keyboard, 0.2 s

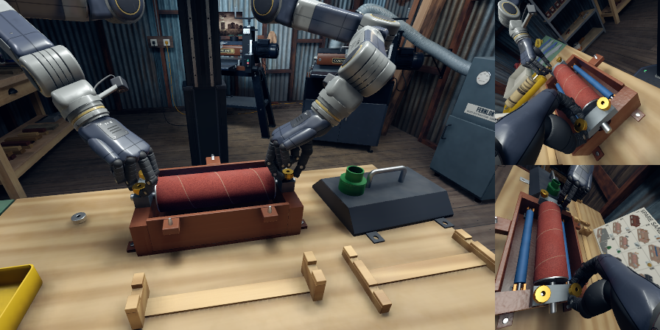R -209 278 419, 0 100 0, 92 0 -38, 18, tips 15 30 124, 24 62 125, 6 63 125, -10 43 56, -22 42 51. L 85 277 473, 0 100 0, 100 0 -2, 17, tips 16 -29 124, 24 -62 125, 6 -61 126, -10 -43 56, -22 -42 51. Base. Camera 397, 0 48 88, 100 0 0

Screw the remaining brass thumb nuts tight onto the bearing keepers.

R> f1 e8 x15 L> d1 e8 x15
